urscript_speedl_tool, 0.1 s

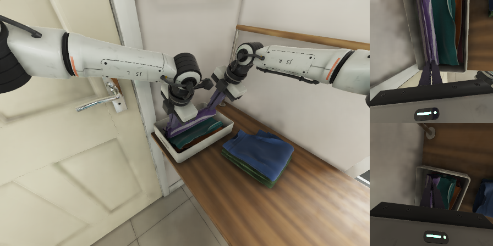R 119 361 514, -27 92 29, 52 39 -75, 6. L -45 361 398, -18 92 35, 54 39 -75, 5. Base. Head 0 42. Camera 470, 0 67 74, 100 0 0

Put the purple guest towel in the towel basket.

speedl(in_tool([0.005, 0.063, 0.026, -0.13, 0.01, 0.00]), a=5) # right
rq_move(246) # right
speedl(in_tool([0.001, 0.057, 0.030, -0.14, -0.01, -0.01]), a=5) # left
rq_move(255) # left
set_base([0.000, 0.000, 0.00])
set_head([0.00, 0.00])
